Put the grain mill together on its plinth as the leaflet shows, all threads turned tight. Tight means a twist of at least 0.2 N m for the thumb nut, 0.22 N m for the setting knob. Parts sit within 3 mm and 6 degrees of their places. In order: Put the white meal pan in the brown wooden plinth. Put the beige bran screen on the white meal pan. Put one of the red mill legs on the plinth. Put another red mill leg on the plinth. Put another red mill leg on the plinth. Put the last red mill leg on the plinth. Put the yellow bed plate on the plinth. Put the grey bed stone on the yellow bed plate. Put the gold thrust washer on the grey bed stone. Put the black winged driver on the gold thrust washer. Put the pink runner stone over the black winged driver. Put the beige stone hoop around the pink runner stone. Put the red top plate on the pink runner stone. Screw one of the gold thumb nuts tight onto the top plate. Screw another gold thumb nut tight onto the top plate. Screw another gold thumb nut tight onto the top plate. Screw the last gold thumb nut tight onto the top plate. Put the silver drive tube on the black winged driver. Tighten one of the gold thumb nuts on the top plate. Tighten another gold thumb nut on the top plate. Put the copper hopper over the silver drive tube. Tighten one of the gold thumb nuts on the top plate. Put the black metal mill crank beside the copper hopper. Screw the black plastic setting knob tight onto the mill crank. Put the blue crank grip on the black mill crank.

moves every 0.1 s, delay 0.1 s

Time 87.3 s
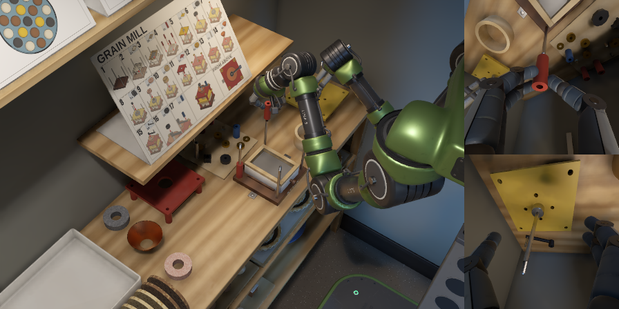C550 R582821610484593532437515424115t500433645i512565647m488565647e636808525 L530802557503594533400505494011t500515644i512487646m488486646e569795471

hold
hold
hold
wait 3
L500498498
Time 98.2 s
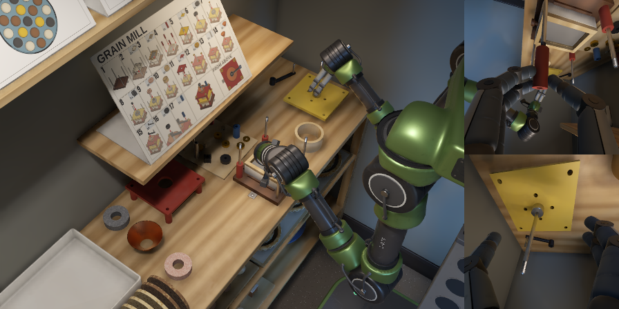C550 R582821610484593532437515424115t500433645i512565647m488565647e636808525 L537803509531573561411500545014t500516645i512484646m488485646e589810419

L500500499
hold
hold
L501514499
L501528499
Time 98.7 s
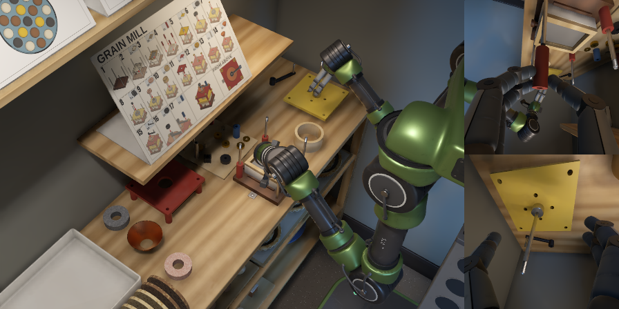C550 R582821610484593532437515424115t500433645i512565647m488565647e636808525 L537803509531573561411500545014t500516645i512484646m488485646e589810419

L501541499
L501545499
L500546499
L500546499
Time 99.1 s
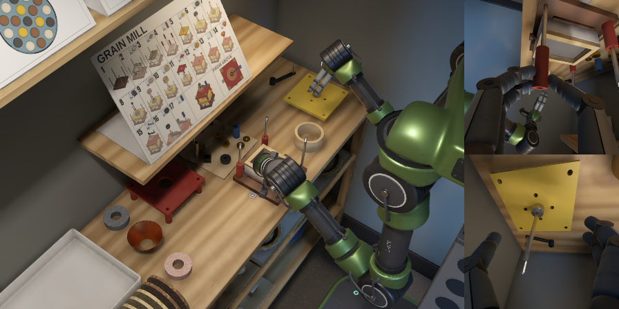C550 R582821610484593532437515424115t500433645i512565647m488565647e636808525 L537816509531573561411500545014t500516645i512484646m488485646e594809415

L500546499
L501546499
L501541499
L501533499t500494498i500505498m500505498
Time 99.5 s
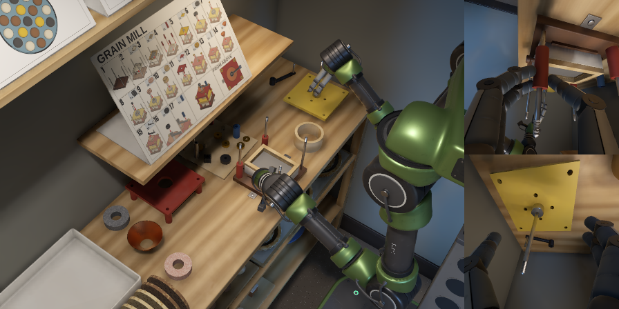C550 R582821610484593532437515424115t500433645i512565647m488565647e636808525 L537832509531573561411500545014t500516645i512484646m488485646e598808411

L501520499t500498499i500502499m500502499
Lt500501500i500499500m500499500
Lt500502500i500498500m500498500
L500500499t500503500i500497500m500497500
